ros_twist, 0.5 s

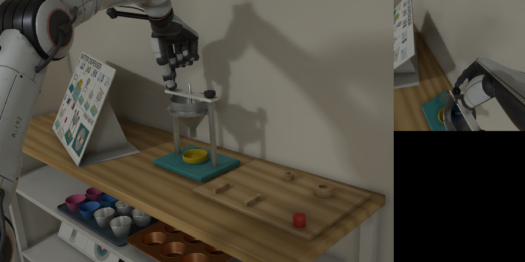R 579 581 232, 1 0 -100, 63 78 0, 10, tips 14 44 177, 28 86 179, 10 63 100, -14 58 89, -31 58 80. Camera 171 -675 539, 33 88 -33, 92 -37 -8

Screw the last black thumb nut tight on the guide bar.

twist: {linear: {x: 0.000, y: 0.000, z: 0.000}, angular: {x: 0.00, y: 0.00, z: 0.00}}
gripper: {position: 0.016}
thumb: {thumb_x: -0.008, thumb_y: -0.043, thumb_z: 0.008}
index: {index_x: -0.009, index_y: 0.043, index_z: 0.009}
middle: {middle_x: 0.000, middle_y: 0.000, middle_z: 0.000}
ring: {ring_x: 0.000, ring_y: 0.000, ring_z: 0.000}
little: {little_x: 0.000, little_y: 0.000, little_z: 0.000}
